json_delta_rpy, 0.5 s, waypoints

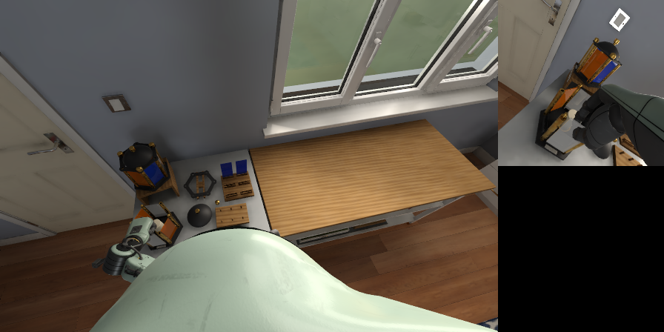R 421 363 919, 6 1 -100, 100 0 6, 0, tips 20 45 148, 30 63 150, 9 64 150, -13 51 68. Base. Camera 101 -13 1787, 56 -10 -82, -18 -98 0

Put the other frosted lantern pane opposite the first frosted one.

{"arm": {"position": {"x": 9.4, "y": 0.1, "z": -6.6}, "rotation": {"roll": 0.1, "pitch": -0.2, "yaw": 0.1}, "thumb": {"thumb_x": 1.1, "thumb_y": 11.5, "thumb_z": -3.7}, "index": {"index_x": -0.6, "index_y": -5.6, "index_z": -2.2}, "middle": {"middle_x": -1.0, "middle_y": -5.2, "middle_z": -2.7}, "ring": {"ring_x": 0.0, "ring_y": 0.0, "ring_z": -0.1}}}
